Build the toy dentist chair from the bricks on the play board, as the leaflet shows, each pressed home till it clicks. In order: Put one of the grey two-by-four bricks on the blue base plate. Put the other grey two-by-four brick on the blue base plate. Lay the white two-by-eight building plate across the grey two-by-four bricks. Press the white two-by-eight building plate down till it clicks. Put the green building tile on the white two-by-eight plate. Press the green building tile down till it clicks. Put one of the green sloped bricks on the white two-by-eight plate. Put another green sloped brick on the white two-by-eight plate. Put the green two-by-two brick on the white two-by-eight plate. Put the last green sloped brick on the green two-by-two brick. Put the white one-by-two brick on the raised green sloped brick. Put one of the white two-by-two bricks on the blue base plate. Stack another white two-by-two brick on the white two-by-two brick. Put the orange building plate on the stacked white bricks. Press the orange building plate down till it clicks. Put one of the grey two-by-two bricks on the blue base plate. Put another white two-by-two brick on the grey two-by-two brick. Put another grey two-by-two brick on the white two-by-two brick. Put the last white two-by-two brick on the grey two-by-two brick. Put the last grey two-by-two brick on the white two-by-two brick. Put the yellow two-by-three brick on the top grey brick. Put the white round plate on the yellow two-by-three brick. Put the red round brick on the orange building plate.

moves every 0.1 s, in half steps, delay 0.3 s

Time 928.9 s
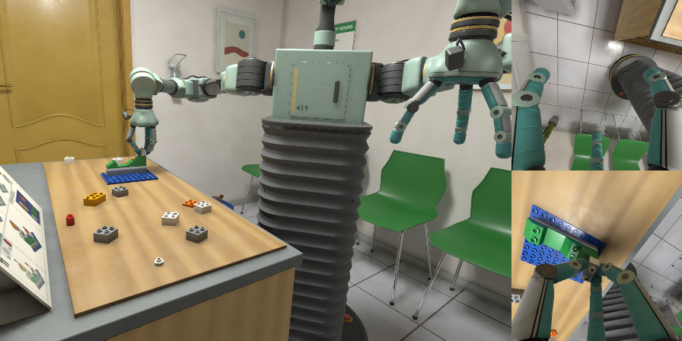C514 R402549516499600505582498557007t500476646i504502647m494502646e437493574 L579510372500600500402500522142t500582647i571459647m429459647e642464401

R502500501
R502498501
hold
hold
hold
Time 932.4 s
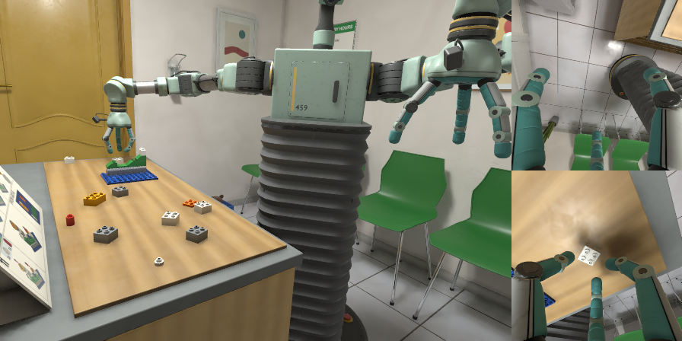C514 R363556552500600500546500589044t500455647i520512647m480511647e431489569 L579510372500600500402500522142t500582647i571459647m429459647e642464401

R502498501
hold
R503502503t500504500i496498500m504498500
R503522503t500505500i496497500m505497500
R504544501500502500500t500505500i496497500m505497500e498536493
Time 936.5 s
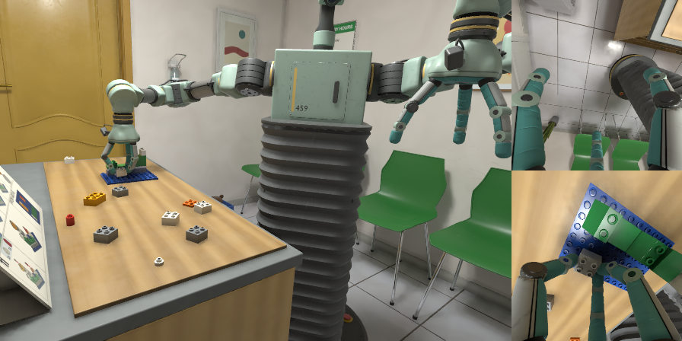C514 R394561491500600501581499559019t500462646i507504645m495505646e421499556 L579510372500600500402500522142t500582647i571459647m429459647e642464401

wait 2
R506500499493510505500
R510502498487518507500
R510504498487518507500
R506502499
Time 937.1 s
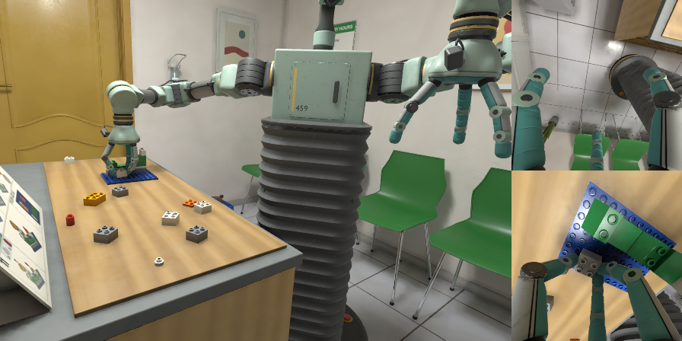C514 R394561491500600500581499558019t500462646i507504645m495505646e421499556 L579510372500600500402500522142t500582647i571459647m429459647e642464401

R503502500
R502502501m510492493
R502502501
R502502501
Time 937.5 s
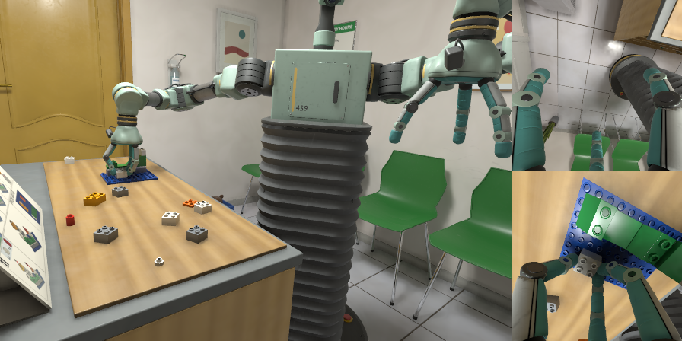C514 R395562490497600494586506551019t500462646i507504645m495505646e424503559 L579510372500600500402500522142t500582647i571459647m429459647e642464401

R502502501
R502502501
hold
hold
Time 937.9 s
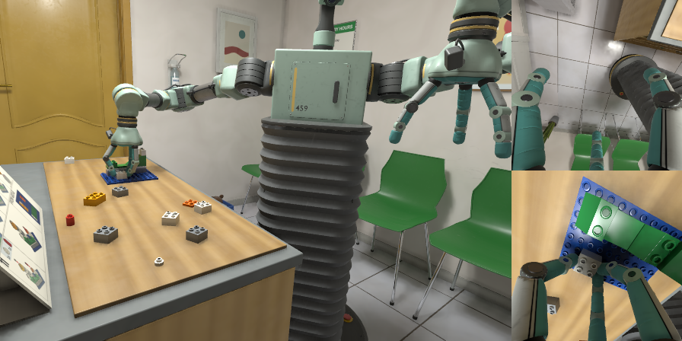C514 R395563490497600494586506551019t500462646i507504644m495505646e424503559 L579510372500600500402500522142t500582647i571459647m429459647e642464401

hold
R502502501t500519494i482489487m519487486
Rt500529489i473484476m528482474
R503506503t500530488i472483475m529481473
R502510504i471483474m529481471
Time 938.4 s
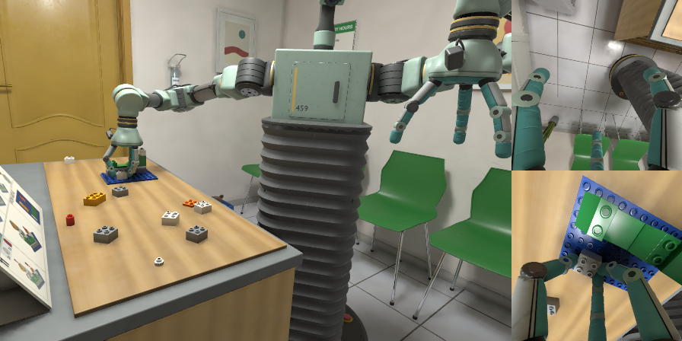C514 R395563490496600494586506551019t500462646i507504644m495505646e424503559 L579510372500600500402500522142t500582647i571459647m429459647e642464401

R502512504
R501516506m529480472e503512497
R502520507
R501520508
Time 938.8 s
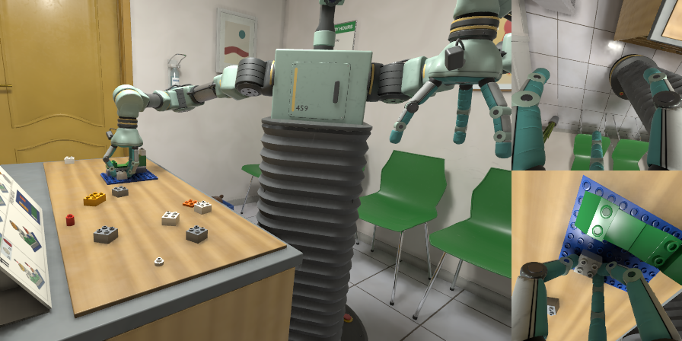C514 R395564490496600494586507551018t500463646i506504644m496505645e424503559 L579510372500600500402500522142t500582647i571459647m429459647e642464401

R501522508
R499520507i472483475
R501510506
R500502503
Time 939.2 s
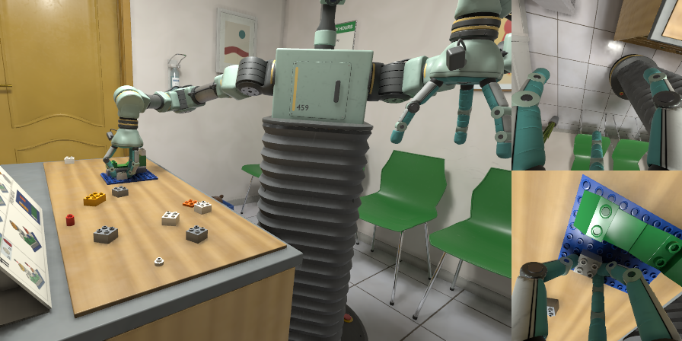C514 R395564490495600493586507551018t500463645i506504644m496505645e425504559 L580510372500600500402500522142t500582647i571459647m429459647e642464401

R502500501
hold
hold
hold
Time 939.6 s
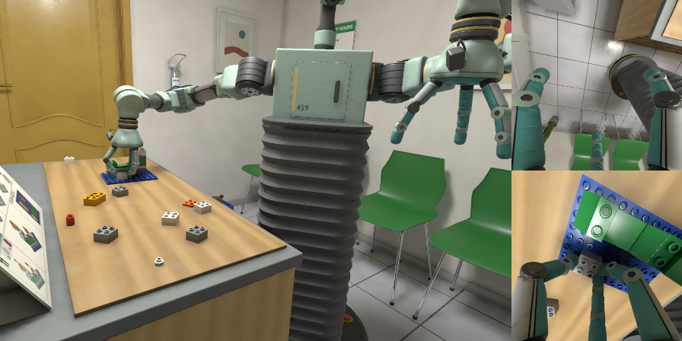C514 R395564490496600494586507551018t500463645i506504644m496505645e425504559 L579510372500600500402500522142t500582647i571459647m429459647e642464401

R502504504
R502508504
R501512506
R501518506
R501524508
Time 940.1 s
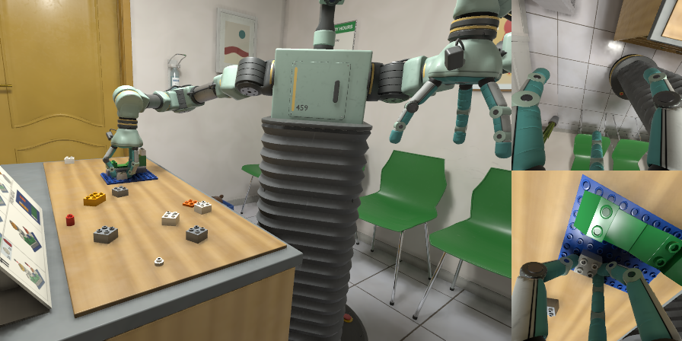C514 R395564490496600494586507551018t500463645i506504644m496505645e425504559 L579510372500600500402500522142t500582647i571459647m429459647e642464401

R500530510
hold
R498528509
R501516506m528481473
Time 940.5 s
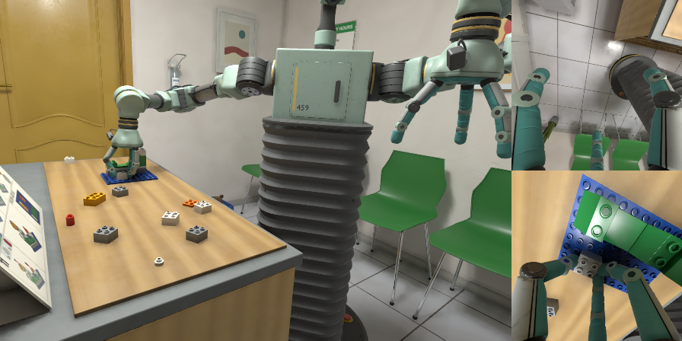C514 R395564490495600493586507551018t500463645i506504644m496505645e425504559 L580510372500600500402500522142t500582647i571459647m429459647e642464401

R500504503e497504495
R500502503
hold
hold
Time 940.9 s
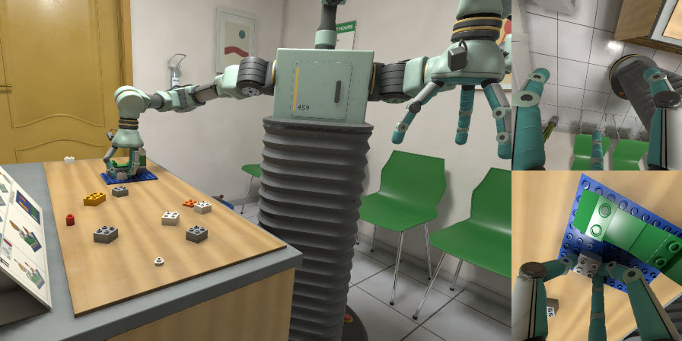C514 R395564490495600493586507551017t500462645i506504644m497504644e425504559 L580510372500600500402500522142t500582647i571459647m429459647e642464401

hold
hold
Rt500509498i489493495m512490491
Rt500488500i502501503m495500502
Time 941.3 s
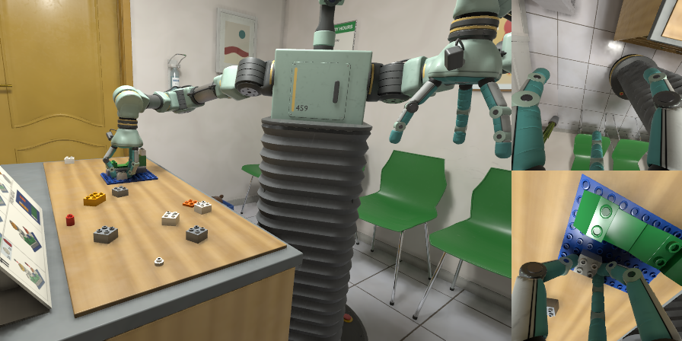C514 R395564490496600494586507551017t500463645i506504644m496505645e425504559 L579510372500600500402500522142t500582647i571459647m429459647e642464401

Rt500484499
Rt500482499
R500502500t500496500m493501503
Rt500506501m490502505
Rt500511501m487502506
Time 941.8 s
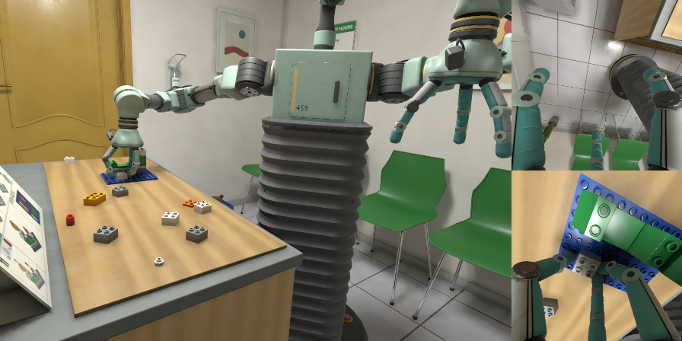C514 R396564490496600494586506551027t500451645i508504646m495504645e425504559 L579510372500600500402500522142t500582647i571459647m429459647e642464401

Rm485502506
Rt500504500m483502506
Ri501501500m481502506
Ri502501500m480502506
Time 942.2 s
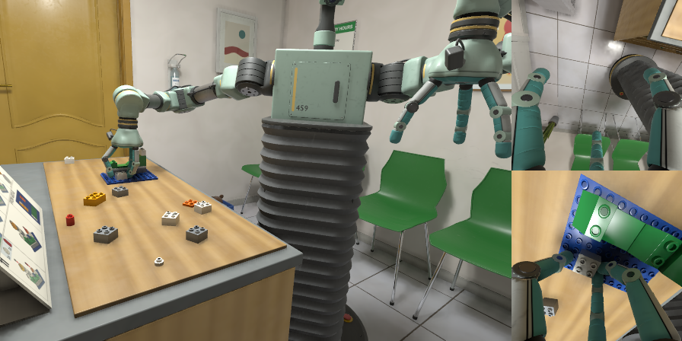C514 R395564490497600494586506551025t500454646i508504646m494505646e425504559 L579510372500600500402500522142t500582647i571459647m429459647e642464401

Rm480501506
Rt500501500m480501506
R500500500i500500501
R502478501m483501505
R498454499502498501500i499500500m485502505
R483454489507490498500m497502501
R465470482512482494500t500499500m511500497
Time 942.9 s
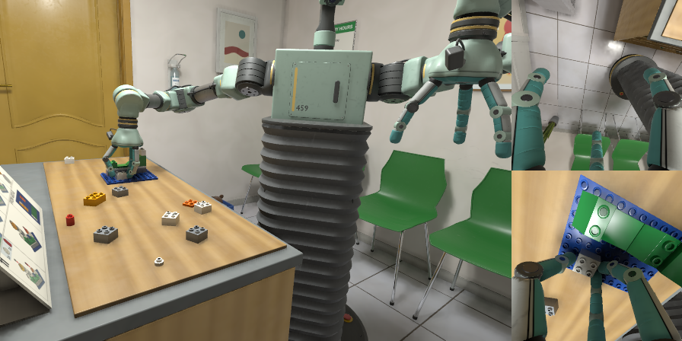C514 R395564490497600494586506551027t500457646i509505646m490505647e425504559 L579510372500600500402500522142t500582647i571459647m429459647e642464401

R467494483511484493500t500498501m514499496
R479508491m512499496
R494518501e496508492
R501520506e503514500
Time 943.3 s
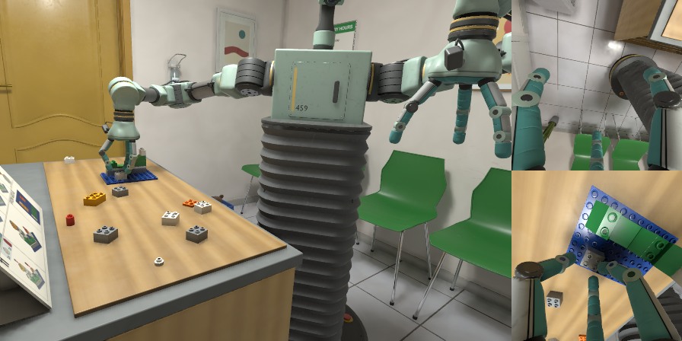C514 R393558489498600497583503555033t500457646i508505647m479506651e421499555 L579510372500600500402500521142t500582647i571459647m429459647e642464401

R502522510i501500501m504499499e503514500
R500528510i502501502m505500499e503512500
Ri502503503m506502500
R495526509i503506504m507504500
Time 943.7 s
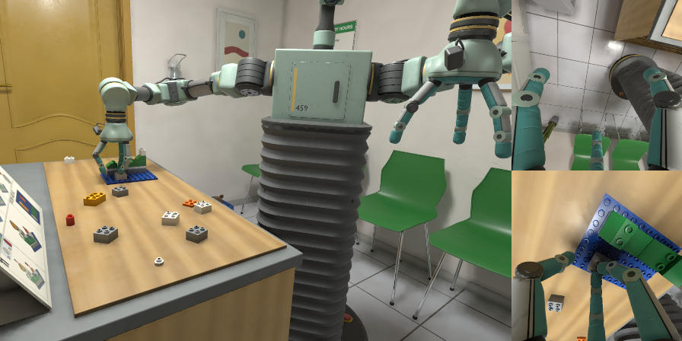C514 R390559487500600499581500558027t500455647i508504646m490504647e418498552 L579510372500600500402500522142t500582647i571459647m429459647e642464401

R497516507i503509505m507507501
R495504506i503511505m507509502
R498496506
R501490506
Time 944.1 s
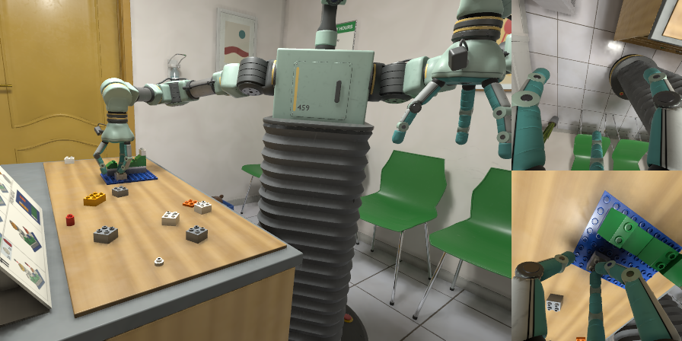C514 R391560487500600499581501559025t500455647i507502645m491503646e419498552 L580510372500600500402500521142t500582647i571459647m429459647e642464401

R504488508i503497499m498499498
R503486505i502491497m489497500
Ri500492497m494496499
Ri499498499m499499499
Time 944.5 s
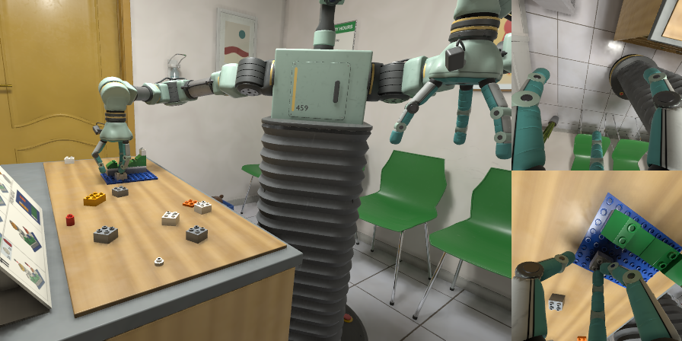C514 R390559487500600500581500558029t500455647i509511649m495508648e418497552 L579510372500600500402500522142t500582647i571459647m429459647e642464401

Ri498501500
Ri499502500m503500499
Ri499501500
R503494503m501500500
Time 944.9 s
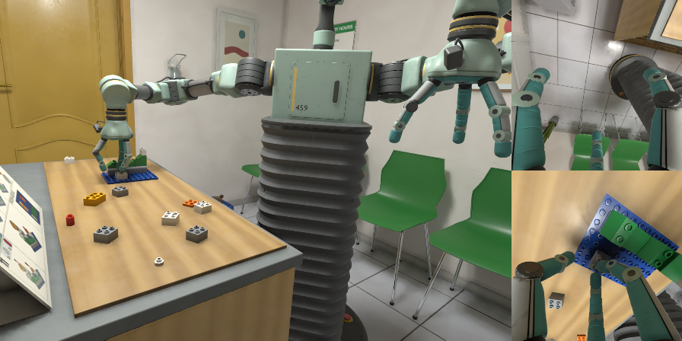C514 R390557488500600500581500558029t500455647i510503646m489505647e418497553 L579510372500600500402500522142t500582647i571459647m429459647e642464401

R503482503
R503468503
R502454501e495488496
R503448500e494484495
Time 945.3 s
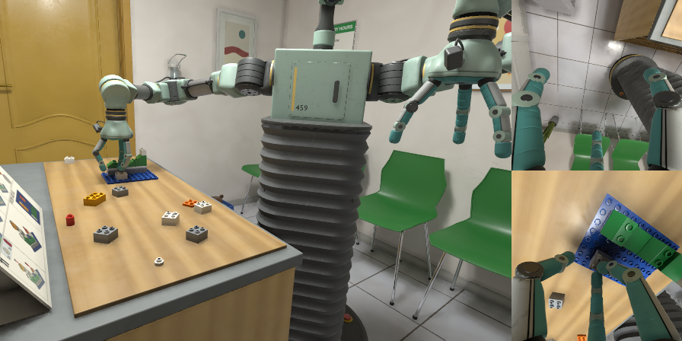C514 R390557488500600500581500558027t500455647i509505646m491505646e418497552 L579510372500600500402500522142t500582647i571459647m429459647e642464401

R503460500e495490496
Re495494493
hold
R500496503
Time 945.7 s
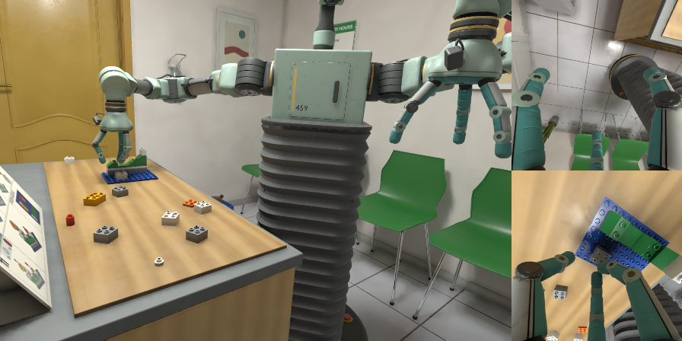C514 R390550488500600500581500558027t500455647i509505646m491505646e418495553 L579510372500600500402500522142t500582647i571459647m429459647e642464401

hold
Ri508505500m492504500
hold
Ri508505500m492505500
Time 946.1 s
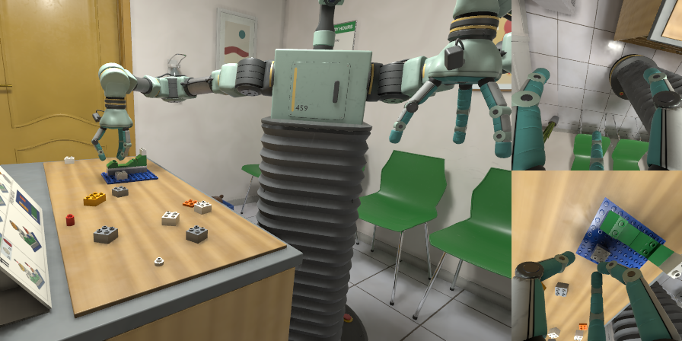C514 R390549488500600500581500558027t500455647i509505646m491505646e418494552 L579510372500600500402500522142t500582647i571459647m429459647e642464401

Ri507504500m494504500
hold
hold
hold
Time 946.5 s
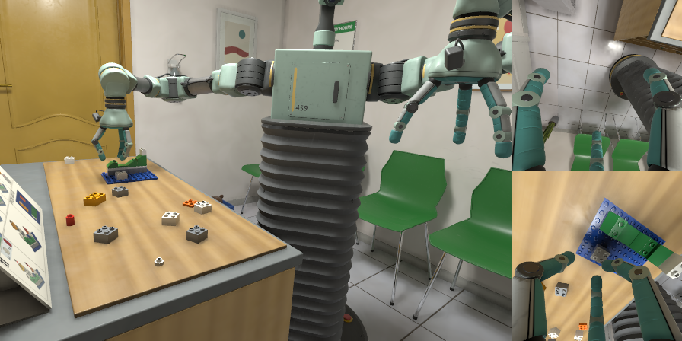C514 R390549488500600500581500558038t500455647i516509646m484509646e418494553 L579510372500600500402500522142t500582647i571459647m429459647e642464401

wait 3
B498497500
B491488500
B481476500
B472464500
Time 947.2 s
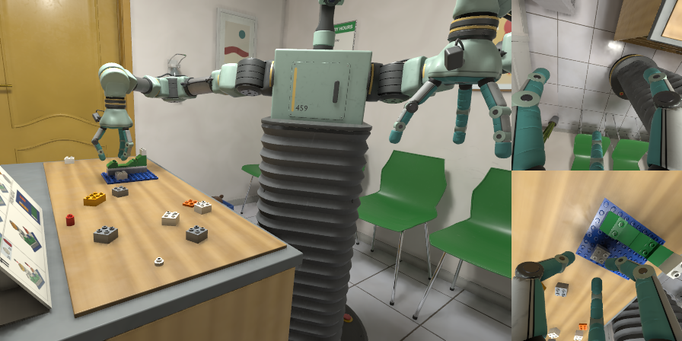C514 R390549488500600500581500558044t500455647i520511646m481511646e418494553 L579510372500600500402500522142t500582647i571459647m429459647e642464401

B465457500
B463453499
B464455499
B469460500
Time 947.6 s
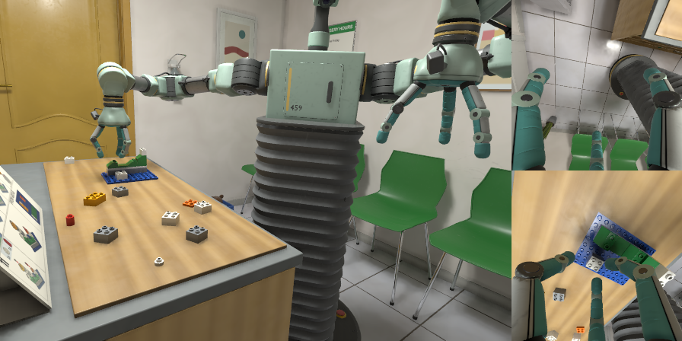C514 R384548495499600500581500558044t500455647i520511646m481511646e412494561 L573510379499600501402499521142t500582647i571459647m429459647e635464409

R508494491502498501500 B476470500
B486483500
hold
hold
